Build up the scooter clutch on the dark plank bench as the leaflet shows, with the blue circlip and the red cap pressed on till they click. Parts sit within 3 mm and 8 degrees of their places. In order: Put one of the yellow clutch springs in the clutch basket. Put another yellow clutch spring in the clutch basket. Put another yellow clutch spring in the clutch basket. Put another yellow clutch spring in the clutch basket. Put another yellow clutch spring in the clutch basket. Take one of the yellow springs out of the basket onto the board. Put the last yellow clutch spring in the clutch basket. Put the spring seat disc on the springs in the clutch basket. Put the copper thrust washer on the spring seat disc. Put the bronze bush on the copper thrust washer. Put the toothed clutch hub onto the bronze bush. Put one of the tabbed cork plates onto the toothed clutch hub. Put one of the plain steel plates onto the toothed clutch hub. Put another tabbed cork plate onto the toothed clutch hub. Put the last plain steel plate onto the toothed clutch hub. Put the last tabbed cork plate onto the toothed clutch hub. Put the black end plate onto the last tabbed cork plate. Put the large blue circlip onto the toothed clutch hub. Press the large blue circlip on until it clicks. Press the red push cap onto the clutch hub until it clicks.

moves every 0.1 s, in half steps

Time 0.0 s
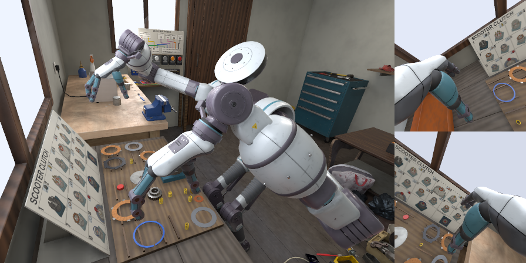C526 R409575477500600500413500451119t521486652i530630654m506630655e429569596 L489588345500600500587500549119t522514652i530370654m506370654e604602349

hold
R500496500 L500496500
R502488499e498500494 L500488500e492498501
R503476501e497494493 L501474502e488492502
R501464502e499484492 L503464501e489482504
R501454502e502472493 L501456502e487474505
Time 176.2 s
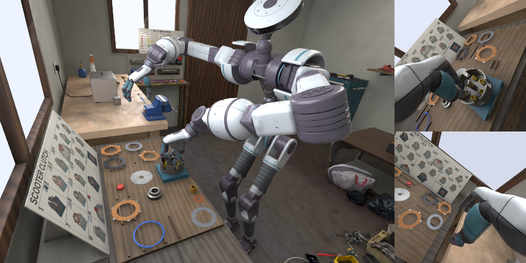C526 R428590531500600500415500447086t522505653i530611655m506612654e481530657 L481636452492599485599507491000t522454653i524429655m509446593e575540368

L505520507465476504500e421520534
L501520508465482503500e412516544
L499520509465486503500e415516547
L498520507467490502500e421514547
L499512503475494501500
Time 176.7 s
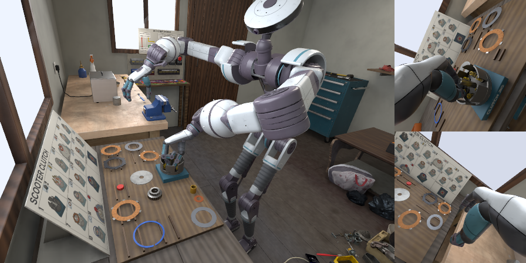C526 R427590531500600500415500447086t522505653i530611655m506612654e481530657 L481640453493590458600509502000t522454653i524429655m509446593e556544378

L500510500483496500500
L500504496
L502502495
hold
L501500497
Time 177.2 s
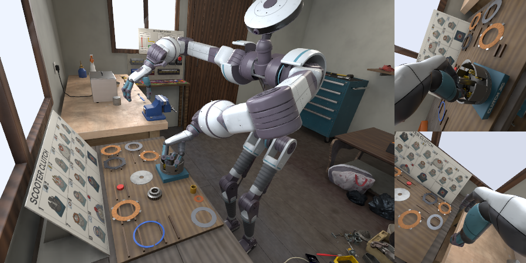C526 R428590531500600500415500447086t522505653i530611655m506612654e481530657 L481640452494588453600509503000t522454653i524429655m509446593e552545380

hold
hold
L499500498509500501500
L500498496515500501500
L502496493520500501500
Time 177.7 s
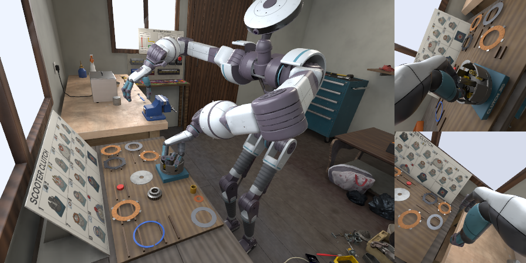C526 R427590531500600500415500447086t522505653i530611655m506612654e481530657 L481641452494591459600509504000t522454653i524429655m509446593e556545378

L502494495520500503500
L500494496520500503500t499500500e542498476
L500496496518500504500
L499496496513500501500
hold
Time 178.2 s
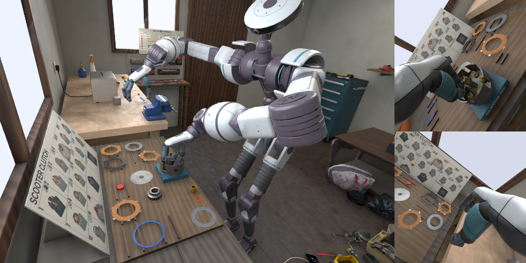C526 R428590531500600500415500447086t522505653i530611655m506612654e481530657 L482640451492596473599510505000t521455653i524429655m509446593e565546373

hold
hold
hold
L499502503489500498500t500502499i499498500
L500504506475500496500t500505499i499496500
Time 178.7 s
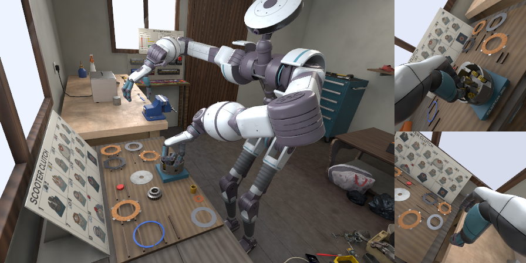C526 R428590531500600500415500447086t522505653i530611655m506612654e481530657 L482640451493595468599509505000t521456653i524428655m509446593e564545374

L499508509469500497500e431494539
L498508507470500499500t500503500
L499506503478500500500t500500501
L502504499489500500500
L501502497496500500500
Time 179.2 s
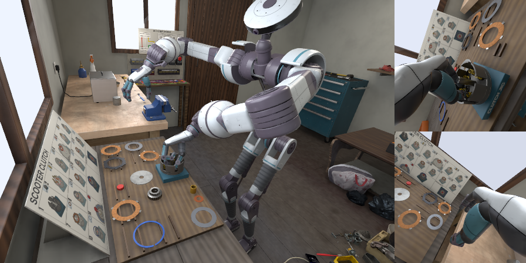C526 R427590531500600500415500447086t522505653i530611655m506612654e481530657 L481641451494588452600509503003t521459653i524425655m509446593e552545381

hold
hold
Lt500497500i500501500
Lt500498500i500502500
Lt500496499i500503499m500500498
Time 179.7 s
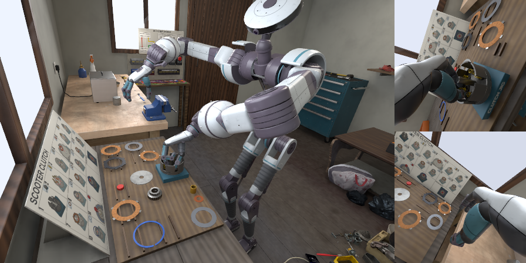C526 R427590531500600500415500447086t522505653i530611655m506612654e481530657 L481641451494587452600509503001t521457654i524426655m509446593e552545381

Lt500498500i500501500m499500500
Lt500499500
Lt500497499i500502499m500500499
Lm501500497
Li500503499m501500496
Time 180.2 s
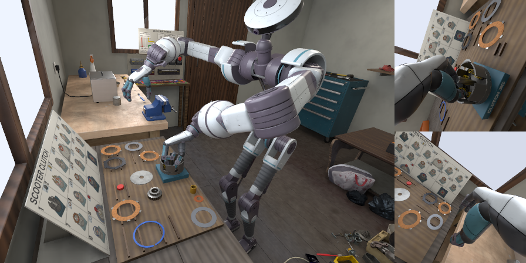C526 R427590531500600500415500447086t522505653i530611655m506612654e481530657 L481641451494587452600509503000t521455653i524428654m509446590e552545381

L500500500502500499500i500502500m500500496
L501498497510500503500
L500496496518500504500
L502496495525500504500
L502494495526500505500e554498467
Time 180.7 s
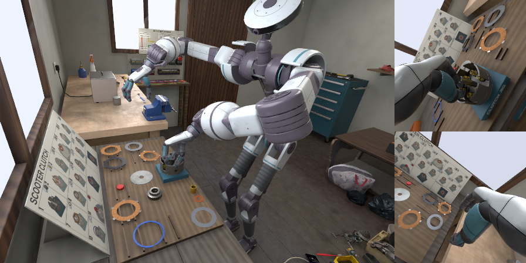C526 R427590531500600500415500447086t522505653i530611655m506612654e481530657 L481640451492593463599510505000t522454653i524429654m509445587e558546377

L502494493526502505500
L502496493525502504500
L500498496
hold
hold
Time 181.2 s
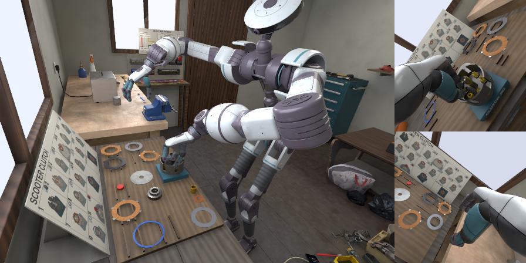C526 R428590531500600500415500447086t522505653i530611655m506612654e481530657 L482640451490596475599512505000t522454653i524429654m509445587e567546372

hold
L499498498508500499500
L501498497513500500500
L502498499511500500500
L502500506
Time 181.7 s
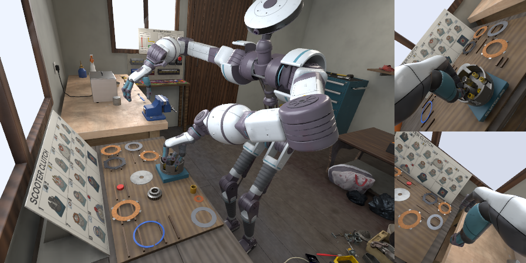C526 R428590531500600500415500447086t522505653i530611655m506612654e481530657 L482639451490598481599511506000t522453652i524429654m509445587e571546370

L499502509
L499502509499500498500t500499500
hold
Lt500503501i500498501m500500506
L500500500t500501500i500501500m500500504
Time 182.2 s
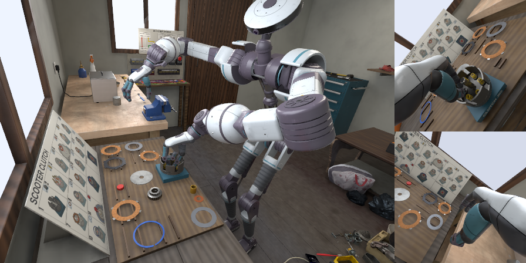C526 R427590531500600500415500447086t522505653i530611655m506612654e481530657 L482640452491598481599511506000t522453653i524429654m509446589e570547371

Lt500502501i500498501m500500504
L500500500t500499500i500501500
L500494500502504499500t500501500i500499500
L499488498506508498500i500501500m500500501
L500480496509514496500
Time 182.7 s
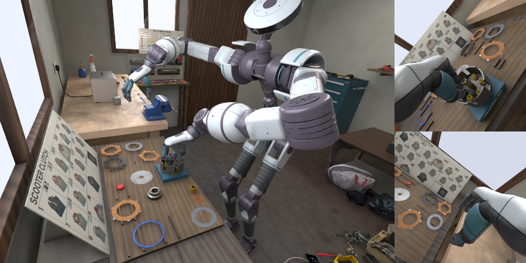C526 R427590531500600500415500447086t522505653i530611655m506612654e481530657 L481638452491598484600510502000t521455653i524429655m509446593e571545370

L500478496513520495500
L496482495517524494500
L490488495521528492500e534462487
L487494494522530492500e526458490
L484496491523530493500e516454496
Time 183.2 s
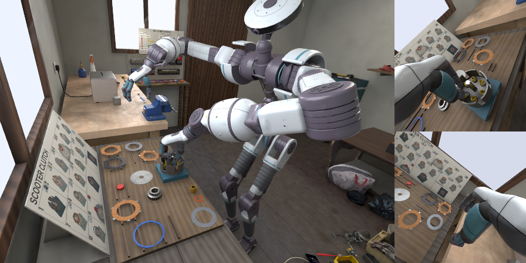C526 R428590531500600500415500447086t522505653i530611655m506612654e481530657 L480635452495600500598505480000t521455653i524429655m509446593e579537367

L486500490521528494500
L488500490519526495500
L493502492513518495500
L494500496
hold
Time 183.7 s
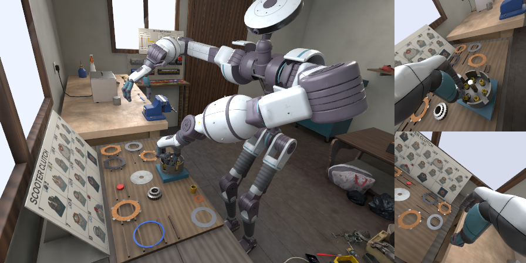C526 R427590531500600500415500447086t522505653i530611655m506612654e481530657 L478635451499599511594505466000t521455653i524429655m509446593e578527368

L500500500502500499500
hold
hold
hold
L502502499500496500500
L505504496502492499500
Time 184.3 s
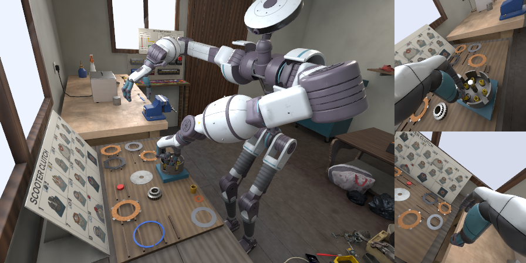C526 R427590531500600500415500447086t522505653i530611655m506612654e481530657 L478635451499599512594505467000t521455653i524429655m509446593e578527368

L505506496
L504508499502498499500
L500506500
L500504500
hold
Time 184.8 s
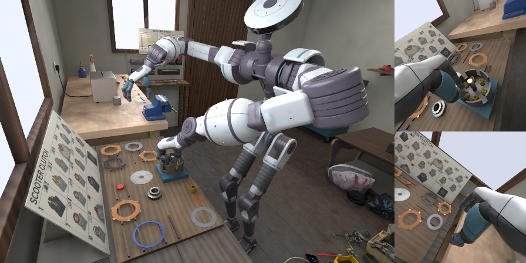C526 R427590531500600500415500447086t522505653i530611655m506612654e481530657 L478636450499599513595505469000t522455653i524429655m509446593e579529367

L500502500
hold
L500504500t499499501
hold
hold
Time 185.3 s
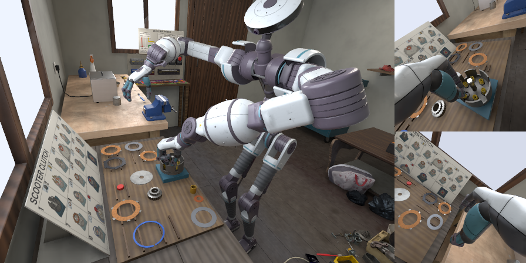C526 R428590531500600500415500447086t522505653i530611655m506612654e481530657 L479637451499599513595505469000t522454654i524429655m509446593e579530367

L500500500t499500500
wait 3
Lt500501500
hold
hold
Lt499501499
L499502503499500503500
hold
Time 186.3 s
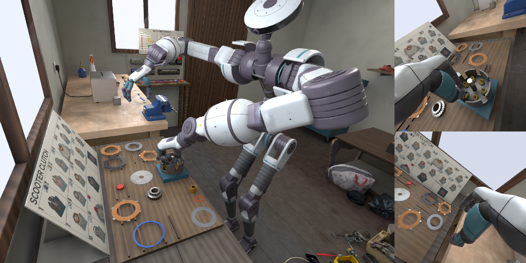C526 R427590531500600500415500447086t522505653i530611655m506612654e481530657 L478637451499599513595505469000t521455653i524429655m509446593e580530367

L500502504498500501500
L500500504496500501500
L498500505t500500501
hold
Lt501500501
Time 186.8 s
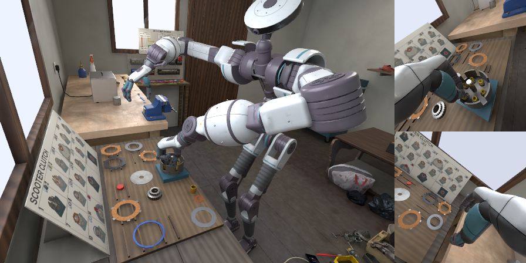C526 R427590531500600500415500447086t522505653i530611655m506612654e481530657 L478637452498599511595506469000t521455653i524429655m509446593e579532367

L500502500
hold
hold
hold
L500500500
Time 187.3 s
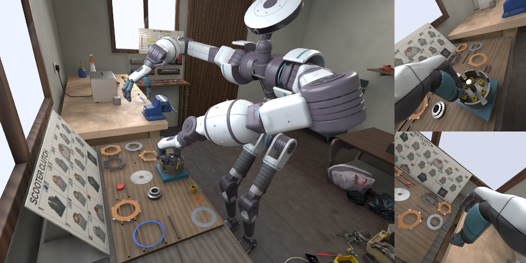C526 R427590531500600500415500447086t522505653i530611655m506612654e481530657 L478637452498599511595506469000t522454653i524429655m509446593e579532367

L500498500t499502500
L500496500
L502494499498500501500
L506496500491498504500t500499500
L509498501481496507500t500499500
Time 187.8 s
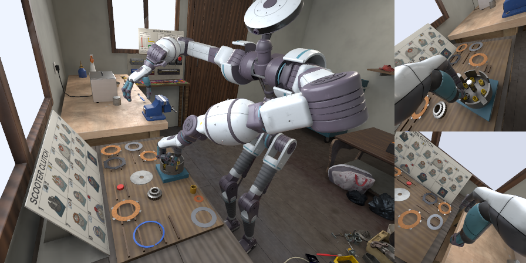C526 R427590531500600500415500447086t522505653i530611655m506612654e481530657 L478636451497600509595506470000t521456653i524429655m509446593e580532367

L511500500474496510500
L511500500474496510500
L506500500483496506500
L502500499493498503500
hold
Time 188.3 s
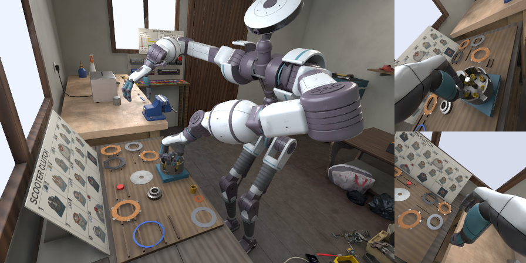C526 R427590531500600500415500447086t522505653i530611655m506612654e481530657 L480636451491599493596507472000t522454653i524429655m509446593e580537367

hold
L502500499498502501500
L501500504489508504500t498502500
L500500500500500500500
hold
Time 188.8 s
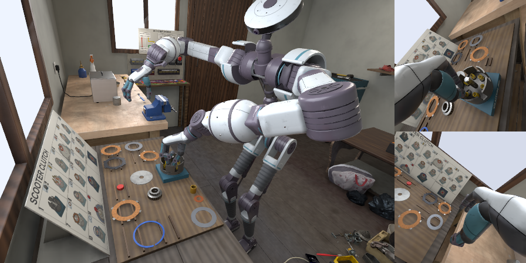C526 R427590531500600500415500447086t522505653i530611655m506612654e481530657 L480636451489599490595507470000t522455653i524429655m509446593e579537367

hold
hold
hold
hold
L500500500498502501500t498502500
L501502504489508504500
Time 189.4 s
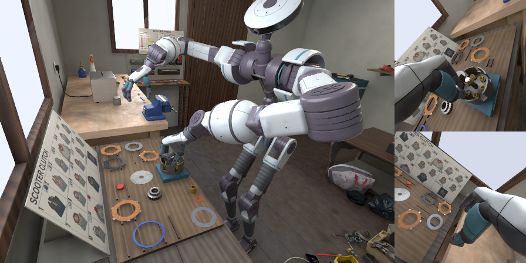C526 R427590531500600500415500447086t522505653i530611655m506612654e481530657 L480636451490599492595507471000t522455653i524429655m509446593e580537367

L504502505481514507500t497501500
L505504507479510508500
L502504506483504506500
L501506504t497502501
hold
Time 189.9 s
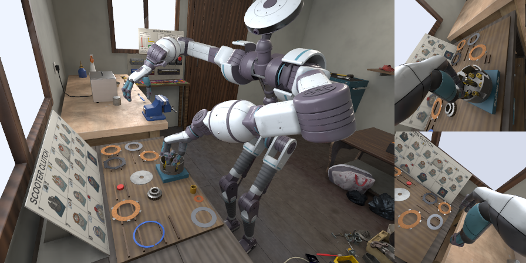C526 R427590531500600500415500447086t522505653i530611655m506612654e481530657 L480636452484597479593507464000t521455653i524429655m509446593e577539368

L499506498
hold
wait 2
Lt499503500
L499502498
L498502501499502503500
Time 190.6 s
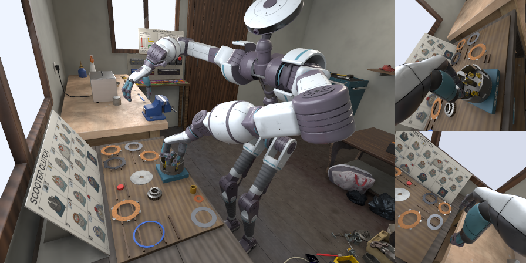C526 R427590531500600500415500447086t522505653i530611655m506612654e481530657 L480637452484597479593507464000t521455653i524429655m509446593e577539368

L496502501
L496500501500500500500e494494502
Lt500501500e493492503
L496500501
hold
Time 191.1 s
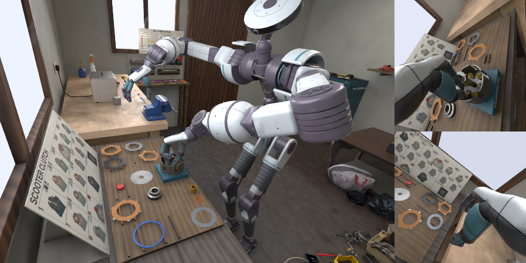C526 R427590531500600500415500447086t522505653i530611655m506612654e481531657 L480638452484596479593508464000t521457653i524429655m509446593e575539368

Lt500499500
hold
Lt501498500
hold
hold
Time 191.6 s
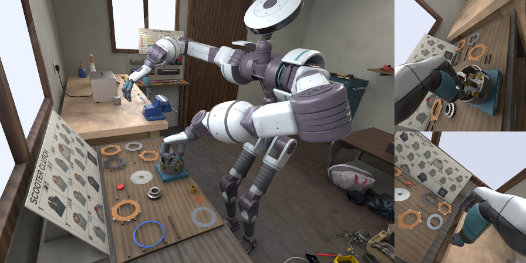C526 R427590531500600500415500447086t522505653i530611655m506612654e481531657 L479637452484596479593508464000t521455653i524429655m509446593e575539368

hold
hold
L498500501
hold
L498500501
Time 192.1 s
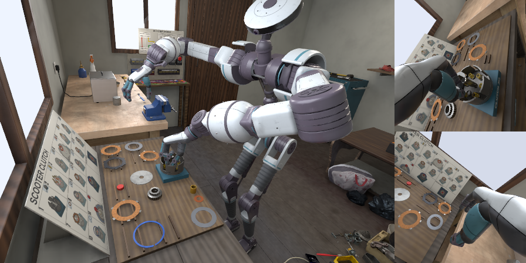C526 R427590531500600500415500447086t522505653i530611655m506612654e481531657 L479637452484596479593508464000t521455653i524429655m509446593e575539368

L498500501
hold
L498500501
L498500501
hold
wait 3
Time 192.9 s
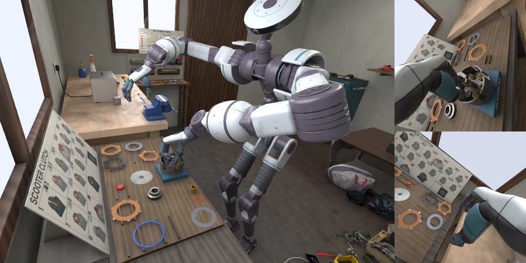C526 R427590531500600500415500447086t522505653i530611655m506612654e481531657 L479637452484596479593508464000t521455653i524429655m509446593e575539369

L501500497500502500500
L500500496500504500500
L500500496500508500500
L499500498500512500500
L499500498500516500500
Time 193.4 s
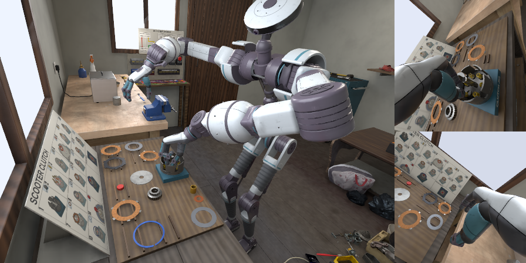C526 R427590531500600500415500447086t522505653i530611655m506612654e481531657 L479637452483596480591508460000t521455653i524429655m509446593e576538368

L498500501500516500500
L498500501500512500500
L498500501500510500500
L500500500500508500500
L500500500502506499500
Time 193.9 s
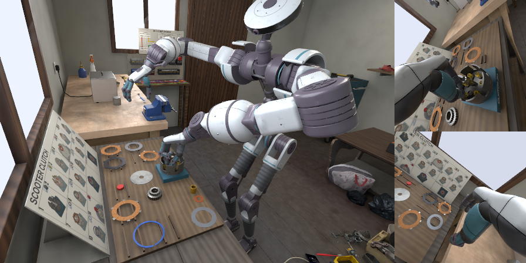C526 R427590531500600500415500447086t522505653i530611655m506612654e481531657 L478637452480596481586508449000t521455653i524429655m509446593e576535368

hold
hold
hold
L501500502500510500500e497484503
L503500503500520500500e497472503
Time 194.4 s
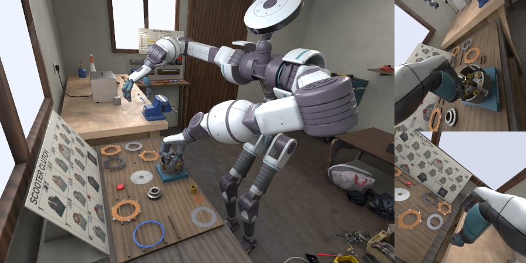C526 R428590531500600500415500447086t522505653i530611655m506612654e481530657 L478638452480596483584508447000t521455653i524429655m509446593e576534368

L501498504500524500500
L503504503500520500500
L501498502500520500500
L503500501500518500500
L501498502500516500500
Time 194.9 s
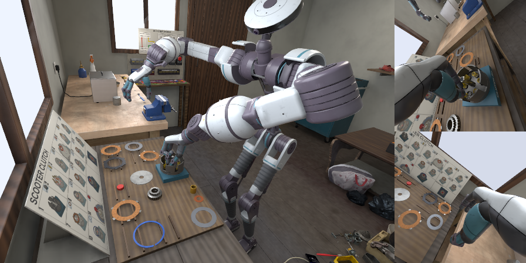C526 R427590531500600500415500447086t522505653i530611655m506612654e481530657 L479637453477596486573508432000t521455653i524429655m509446593e575526369

L503500503500512500500
hold
hold
L500500500
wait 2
L500500500500496500500
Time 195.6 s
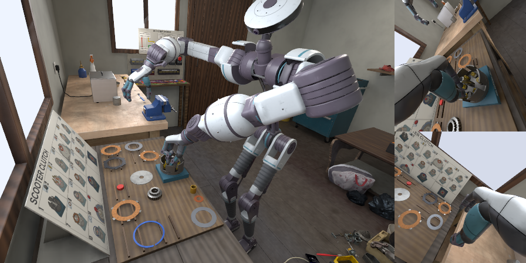C526 R427590531500600500415500447086t522505653i530611655m506612654e481530657 L479637454476596487569508428000t521455653i524429655m509446593e574524370

L501500497501494497500
L501498497501492497500
L499494498500494500500
L500490500498494501500
L500488500498490501500t500502500i500498500
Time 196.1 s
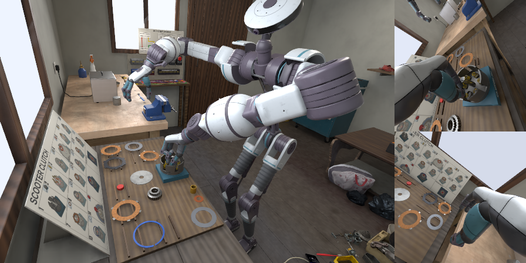C526 R427590531500600500415500447086t522505653i530611655m506612654e481530657 L479636453477596486573508432000t521455653i524429655m509446593e575525369

L499486503500480500500
L499486503500472500500e510530492
L498482501501466502500t500503500i499497500e505530496
L499482503501466502500t500502500i500499500
L500486504498468501500t500503500i499497500
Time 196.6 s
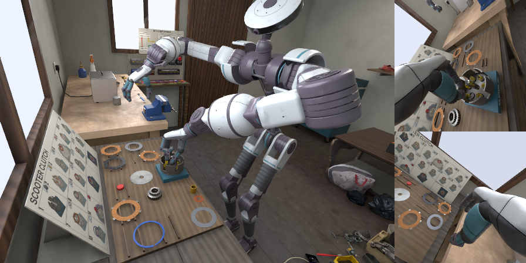C526 R427590531500600500415500447086t522505653i530611655m506612654e481530657 L479632453481597482587508452002t521458653i524426655m509446593e577531368

L502490506498472501500i500498500
L501494504498482501500t500502500
L500498500500492500500
hold
L500500500
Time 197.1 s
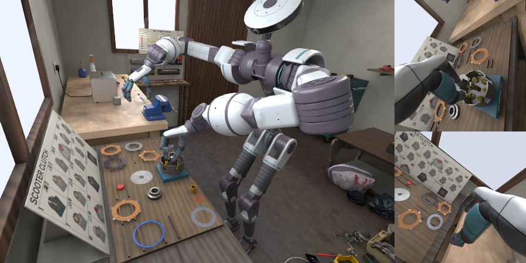C526 R427590531500600500415500447086t522505653i530611655m506612654e481530657 L479631454484597479593508464005t521460653i524424655m509446593e575534369

L500502500498498501500t500498500i500501500
L499504498494490502500t500497499i500503499m500500498
L499508496489478504500t500499500i500501500m500500499
L500510496484472504500m500500501e458522518
L499510496484470504500m500500501e449518523
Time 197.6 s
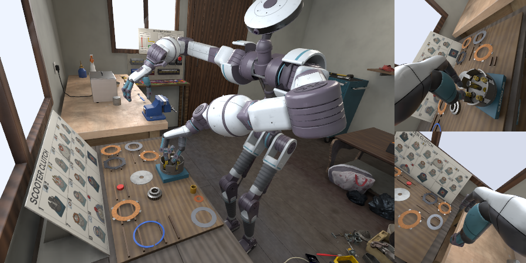C526 R428590531500600500415500447086t522505653i530611655m506612654e481530657 L479632453485595473596508473002t521458653i524426655m509446592e571538370

L496508495484470504500
L499510496484472504500
L499506498489482504500
hold
hold
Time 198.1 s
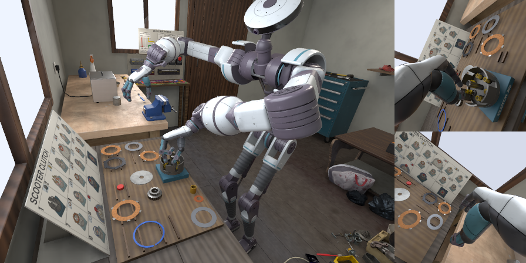C526 R427590531500600500415500447086t522505653i530611655m506612654e481530657 L479633451489591461599509493003t521459653i524425655m509446593e562542375

hold
L499502498
L499506498
L500512500
L500512500
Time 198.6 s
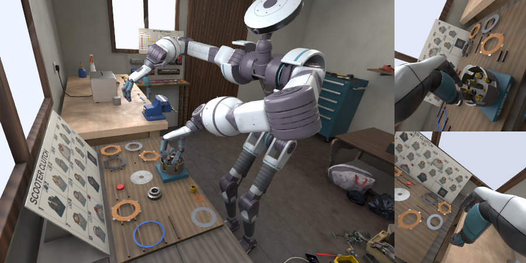C526 R427590531500600500415500447086t522505653i530611655m506612654e481530657 L479635451489591460599509493003t521459653i524425655m509446593e562543375

L500500500
hold
hold
hold
hold
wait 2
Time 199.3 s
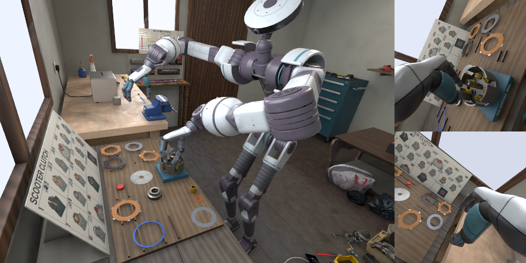C526 R427590531500600500415500447086t522505653i530611655m506612654e481530657 L479634451489591460599509493003t521459653i524425655m509446593e562543375

L499498498504498499500
L499496498507496497500
L499498498512494498500
L502502499512494498500
L500506500508496499500
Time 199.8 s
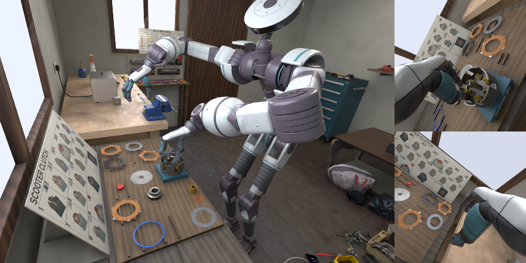C526 R428590531500600500415500447086t522505653i530611655m506612654e481530657 L479634451492594467600507497003t521459653i524425655m509446593e564543374

L500508500
L500512500
L500514500
L500514500
L501512497
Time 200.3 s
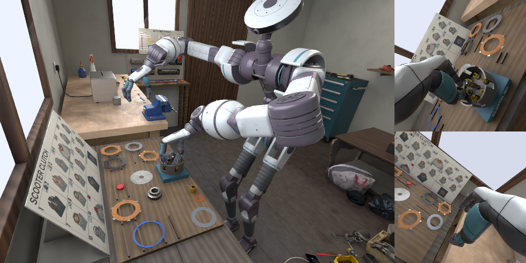C526 R427590531500600500415500447086t522505653i530611655m506612654e481530657 L479638451492594468600507498003t521459653i524425655m509446593e564546374

L499510498
L500512500e496502501
L500512500
L500510500
L499510498
